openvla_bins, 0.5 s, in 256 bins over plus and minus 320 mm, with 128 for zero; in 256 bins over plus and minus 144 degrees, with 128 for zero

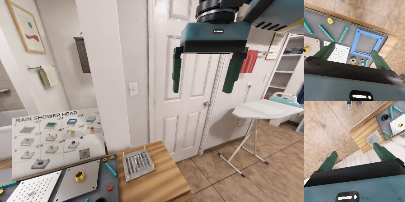R 117 -32 239, 0 93 37, -100 -1 3, 110. L -548 317 214, 3 93 37, -92 17 -35, 110. Base. Camera 544, 0 -93 -36

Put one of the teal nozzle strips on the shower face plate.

128 128 128 128 128 128 255 140 139 140 128 137 132 255 128 128 128
